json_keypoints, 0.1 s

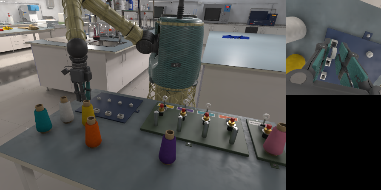R 647 -442 74, 1 0 -100, -98 21 -1, 22. Camera 1363 -63 455, -90 -12 -43, -14 99 3
{"arm": {"points": [645.9, -442.6, 193.6, 667.0, -446.7, 73.8, 626.3, -438.1, 73.5]}}

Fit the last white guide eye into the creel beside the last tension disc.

{"arm": {"points": [645.9, -443.3, 193.9, 656.5, -445.1, 73.9, 636.9, -441.0, 73.8]}}
